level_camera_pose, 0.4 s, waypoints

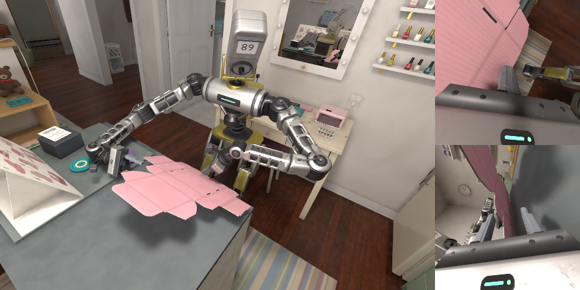R -260 598 611, 93 10 -36, -21 93 -30, 56. L -5 670 698, -59 79 18, 30 0 95, 0. Base. Camera 670, 4 60 80, 100 -7 0
R435649403593510464479593470056 L499668425441579518530500595000 B500500500

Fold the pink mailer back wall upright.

R443643400592512463472588460056 L499668424441579517529500596001 B499500500
